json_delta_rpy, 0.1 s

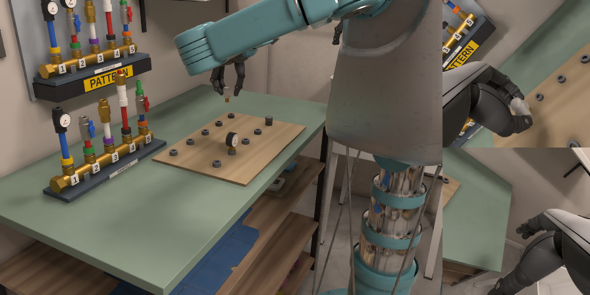R 378 -292 260, 0 0 -100, 100 0 0, 96, tips 15 -12 123, 21 106 124, 4 106 125. L 475 146 169, 0 -1 -100, -94 -34 0, 26, tips 16 -26 124, 21 -67 126, 4 -67 125. Base. Camera -410 901 529, 70 -57 -42, -64 -77 -1

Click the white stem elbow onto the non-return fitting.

{"left": {"position": {"x": 6.3, "y": 26.3, "z": 10.4}, "grip": 0.12}}
